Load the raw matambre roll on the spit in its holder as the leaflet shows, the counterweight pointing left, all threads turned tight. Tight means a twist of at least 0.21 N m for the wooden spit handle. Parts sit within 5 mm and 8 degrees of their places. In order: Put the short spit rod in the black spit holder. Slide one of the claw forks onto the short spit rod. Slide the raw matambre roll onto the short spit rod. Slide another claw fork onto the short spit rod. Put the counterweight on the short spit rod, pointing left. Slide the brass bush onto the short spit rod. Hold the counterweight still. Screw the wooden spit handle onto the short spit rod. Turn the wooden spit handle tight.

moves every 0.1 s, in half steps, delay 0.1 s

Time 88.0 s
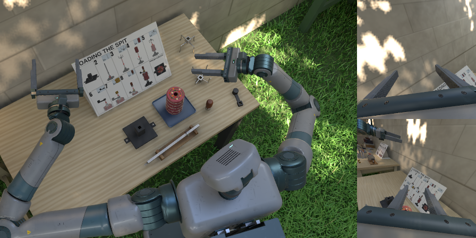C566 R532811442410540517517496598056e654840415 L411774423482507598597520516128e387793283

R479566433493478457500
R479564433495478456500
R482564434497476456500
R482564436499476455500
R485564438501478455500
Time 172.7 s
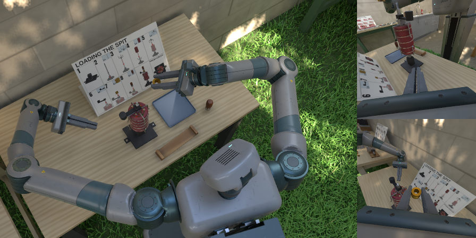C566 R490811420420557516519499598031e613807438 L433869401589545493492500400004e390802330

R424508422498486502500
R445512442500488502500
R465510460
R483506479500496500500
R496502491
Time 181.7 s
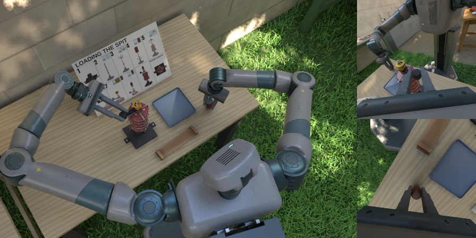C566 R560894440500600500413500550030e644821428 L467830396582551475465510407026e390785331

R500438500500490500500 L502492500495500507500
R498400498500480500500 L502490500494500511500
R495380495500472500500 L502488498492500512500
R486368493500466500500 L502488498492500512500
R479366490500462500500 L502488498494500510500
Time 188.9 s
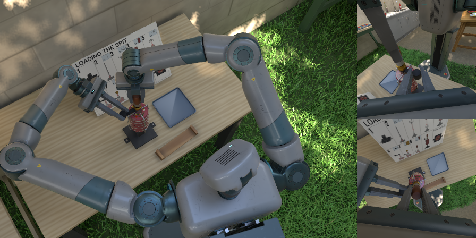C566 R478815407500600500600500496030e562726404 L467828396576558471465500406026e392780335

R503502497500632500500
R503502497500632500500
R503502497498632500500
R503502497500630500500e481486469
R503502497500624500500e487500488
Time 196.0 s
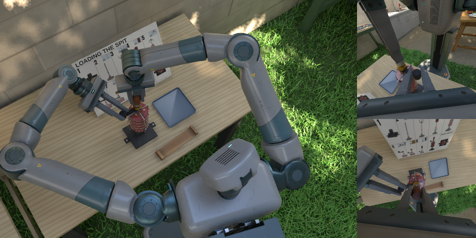C566 R478815407500600500599500513030e563733411 L467828396576557471464500407026e392780335

R503498497500634500500
R503498497500634500500
R503498497500634500500
R503498497500634500500
R503498497500628500500
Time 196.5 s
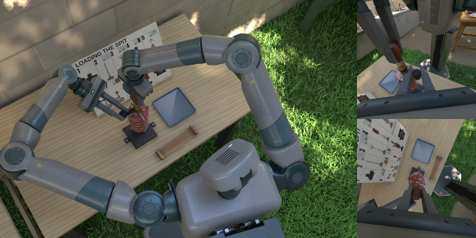C566 R478816407500600500564500424030e560723401 L467828396576558471464500407026e392780335

R502498498498590500500
R502498498500548500516
hold
hold
hold
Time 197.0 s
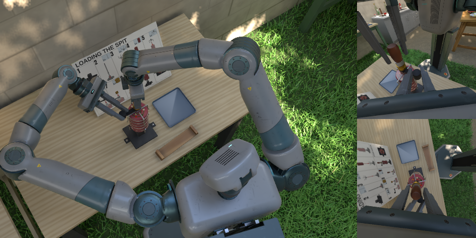C566 R478816407500600500519500402046e558718394 L467828397576558471465500406026e392780335

R504498499500492500500
R504498499500454500500
R503498497500412500500
R504498499498380500500
R504498499500368500500
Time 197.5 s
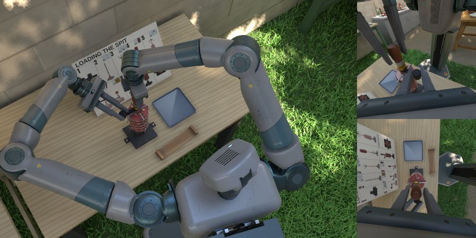C566 R478815406500600500549500413046e559720397 L467828396576558471465500406026e392780335

R504498499500366500500
R502498498500366502500
R502498498500366500500
R502498498500366500500
R503498497500366500500
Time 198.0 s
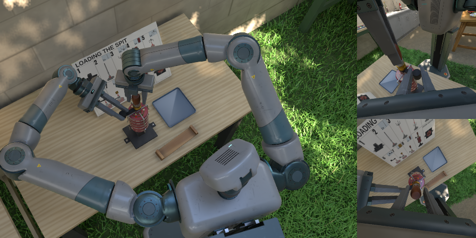C566 R478815407500600500600500494046e562730408 L467828396576558471465500406026e392780335

R503498497500366500500e501546533
R504498499500366500500
R504498499500366500500
R502498498500366502500
R502498498500366502500
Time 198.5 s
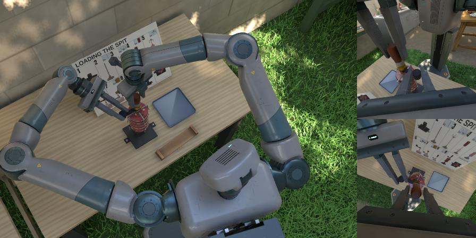C566 R478815407500600500550500587046e563741416 L467828396576558471465500406026e392780335

R503500497500366500500
R504500499500366500500e493540516
R504498499500366500500
R502498498500364500500
R503498497500364500500
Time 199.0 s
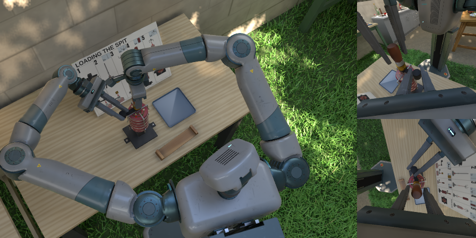C566 R478815407500600500463500593046e563748419 L467828396576558471465500406026e392780335

R502498498500366500500
R503498497500366500500
R504498499500366500500
R503500497500366500500
R503498497500366500500e491526506
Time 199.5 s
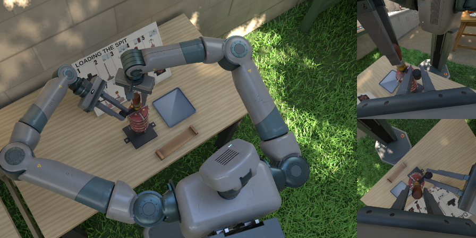C566 R479815407500600500402500518046e562756422 L467828396576558471465500406026e392780335

R502498498502366500500
R502498498502372500500
R503500497500410500500
R504498499500452500500
hold
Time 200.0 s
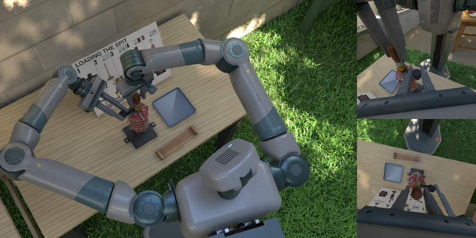C566 R478816406500600500424500435046e561761424 L467828396576558471465500406026e392780335

R502498500500496500460
R502498498500500500460
R503498497500502500469
hold
hold
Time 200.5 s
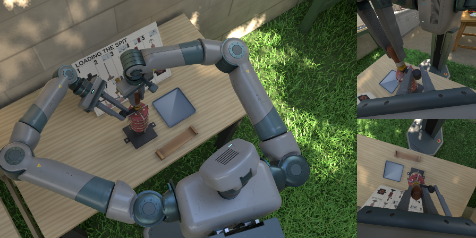C566 R478815407500600500425500434030e561761424 L467828397576558471465500406026e392780335

hold
hold
R504498499500544500500
R504498499500588500500
R504498499500622500500
R504498499500632500500
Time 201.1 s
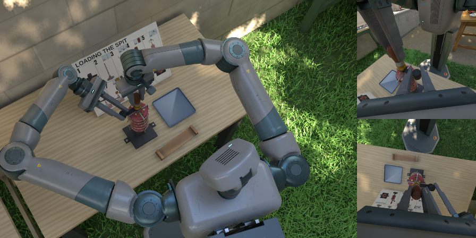C566 R478815407500600500413500451030e561760423 L467828397576558471465500406026e392780335

R504498499500634500500
R504498499500634500500e502470489
R503498497500634500500
R503498497500636500500
R503498497498636500500
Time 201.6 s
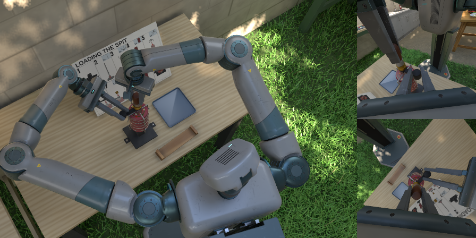C566 R478815407500600500411500546030e562754422 L467828397577558471465500406026e392780335

R506498499498634500500
R506498499498634500500
R506498499498634500500e501464484
R503498497498636500500
R503498497498634500500
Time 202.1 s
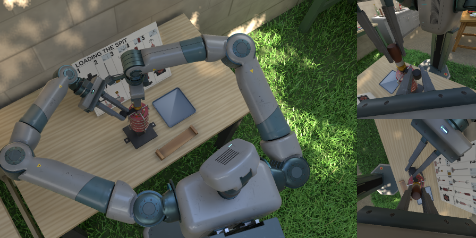C566 R478816407500600500501500600030e563744418 L468828397577557471465500406026e392780335

R503498497500634500500
R503498497498634500500
R503498497498636500500
R503498497498634500500
R503498495498634500500
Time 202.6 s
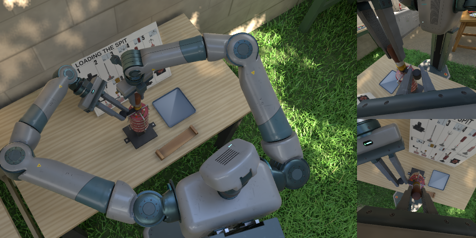C566 R478816407500600500580500561030e563738414 L467828396577557471465500406026e392780335

R503498497498634500500e490458463
R503498497498634500500
R503498497500634500500
R503498497500634500500
R503498497500634500500
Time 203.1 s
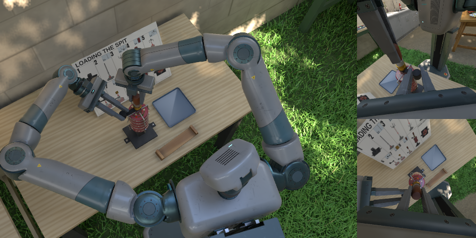C566 R478816407500600500590500456030e561726404 L467828396576558471464500407026e392780335

R503498497500634500500
R503498497500628500500
R503498497500590500500
R503498497500548498516 L502496500
hold
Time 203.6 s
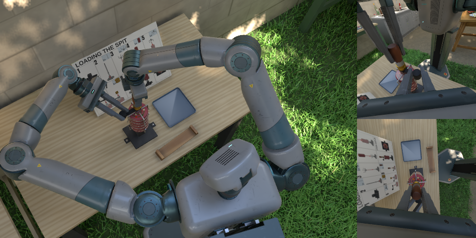C566 R478816406499600500528501404030e559719396 L467828396576558471465500407026e392780335

hold
hold
R504498499500492500500
R504498499500454500500
R502498500500412500500
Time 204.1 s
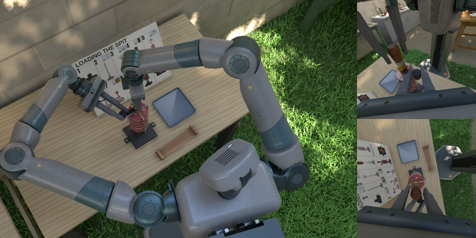C566 R478816406500600500522500402046e558719395 L467828397576558471465500406026e392780335

R502498500500380500500
R502498500500368502500
R503498497500366502500
R503498497500366500500
R503498497500366500500
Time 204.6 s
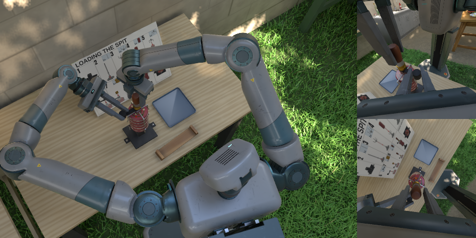C566 R478816407500600500586500449046e562726405 L467828397576558471465500406026e392780335

R502498500500366500500
R503500497500366500500
R503498497500366500500
R503498497500366502500
R502498500500366502500e497544525
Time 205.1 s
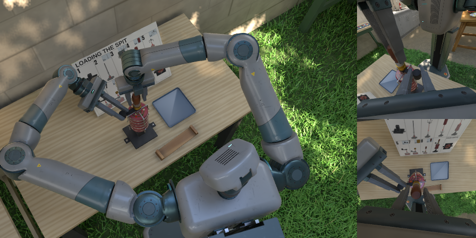C566 R478816406500600500589500545046e563737413 L467828397576558471465500406026e392780335

R504500499500366500500
R502498498500366500500
R503498497500366500500
R503498497500366500500
R504498499500366500500
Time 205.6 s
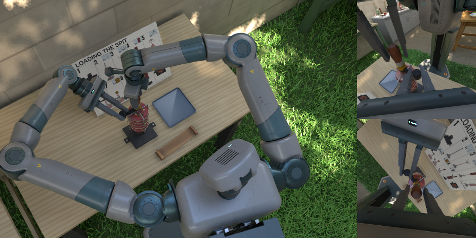C566 R478816407500600500510500599046e563745418 L467828397576558471465500406026e392780335

R502498498500364500500
R502498498500364500500e492536512
R503500497500366500500
R503498497500366502500
R503498497500366500500
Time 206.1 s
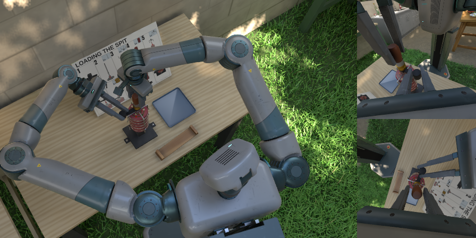C566 R478816407500600500421500562046e562753422 L467828397576558471465500406026e392780335

R504498499500366500500
R502498498502366500500
R502498498502366500500
R503498497500372500500
R504498499500410500500
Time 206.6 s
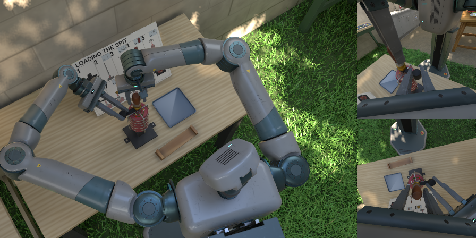C566 R478816407500600500406500467046e561760423 L467828397576558471465500406026e392780335

R504498499500452500500
hold
R503498497500496500460
R502498498500500500460
R503498497500502500468
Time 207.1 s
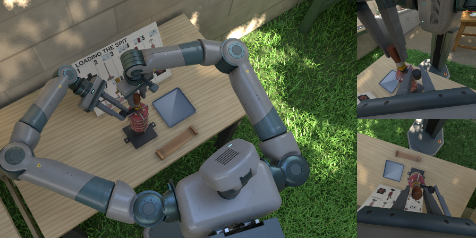C566 R478816407500600500427500432032e561762424 L467828397576558471465500406026e392780335

hold
hold
hold
hold
R504498499500544500500e499488496
R504498499500588500500
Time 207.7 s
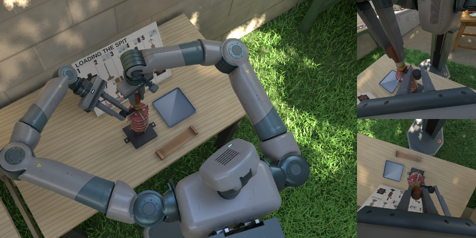C566 R478816406500600500426500433031e561762424 L467828397576558471465500406026e392780335

R504498499500622500500
R503498497500632500500
R503498497500634500500
R504498499500634500500
R504498499500634500500
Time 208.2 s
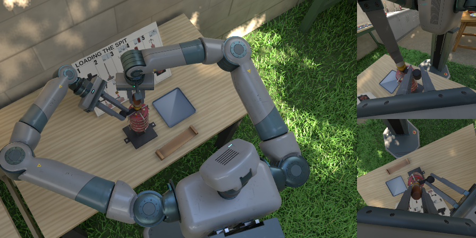C566 R478816406500600500400500506031e562757423 L467828397576558471465500406026e392780335

R504498499498636500500e502470489
R504498499498636500500
R503498497498634500500
R503498497498634500500
R503498497498634500500
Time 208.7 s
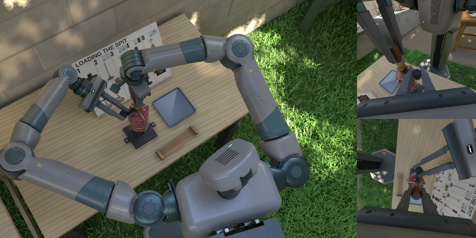C566 R478816407500600500452499587031e563750420 L468828397576558471465500406026e392780335

R505498497498634500500
R505498497498634500500
R505498497498636500500e497460478
R503498497498636500500
R503498497498636500500
